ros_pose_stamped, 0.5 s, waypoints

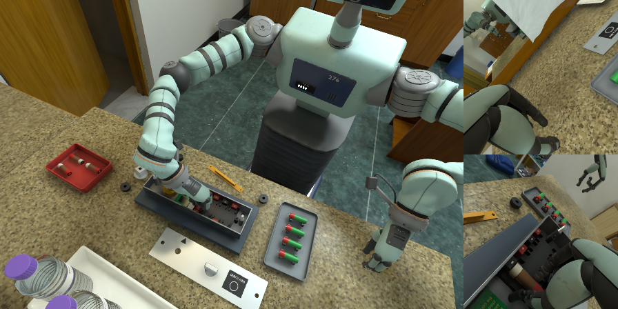R 621 -114 48, 0 0 -100, -11 99 0, 7, tips 12 25 104, 13 53 105, 5 37 62. L 546 282 111, 1 0 -100, -99 -11 -1, 9, tips 13 -24 105, 13 -55 105, 5 -37 63. Base. Camera 852 72 646, -56 -27 -79, -52 85 8
right_pose: {position: {x: 0.6212, y: -0.1141, z: 0.0478}, orientation: {x: -0.055, y: 0.998, z: -0.001, w: 0.001}}
right_gripper: {position: 0.0066}
right_thumb: {thumb_x: 0.0123, thumb_y: 0.0255, thumb_z: 0.1042}
right_index: {index_x: 0.0132, index_y: 0.0527, index_z: 0.1052}
right_middle: {middle_x: 0.0051, middle_y: 0.0366, middle_z: 0.0625}
left_pose: {position: {x: 0.5458, y: 0.2815, z: 0.1109}, orientation: {x: -0.745, y: 0.668, z: -0.001, w: 0.002}}
left_gripper: {position: 0.0089}
left_thumb: {thumb_x: 0.0127, thumb_y: -0.0241, thumb_z: 0.1045}
left_index: {index_x: 0.0126, index_y: -0.0546, index_z: 0.1052}
left_middle: {middle_x: 0.0052, middle_y: -0.0367, middle_z: 0.0626}
base: {forward: 0.0000, left: 0.0000, turn_left: 0.000}

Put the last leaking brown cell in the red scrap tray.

right_pose: {position: {x: 0.6206, y: -0.1134, z: 0.0419}, orientation: {x: -0.055, y: 0.998, z: 0.000, w: 0.002}}
right_gripper: {position: 0.0044}
right_thumb: {thumb_x: 0.0128, thumb_y: 0.0251, thumb_z: 0.1043}
right_index: {index_x: 0.0132, index_y: 0.0470, index_z: 0.1050}
right_middle: {middle_x: 0.0051, middle_y: 0.0365, middle_z: 0.0620}
left_pose: {position: {x: 0.5459, y: 0.2817, z: 0.1108}, orientation: {x: -0.745, y: 0.668, z: -0.002, w: 0.002}}
left_gripper: {position: 0.0095}
left_thumb: {thumb_x: 0.0126, thumb_y: -0.0233, thumb_z: 0.1046}
left_index: {index_x: 0.0130, index_y: -0.0544, index_z: 0.1051}
left_middle: {middle_x: 0.0050, middle_y: -0.0367, middle_z: 0.0626}
base: {forward: 0.0000, left: -0.0001, turn_left: 0.000}
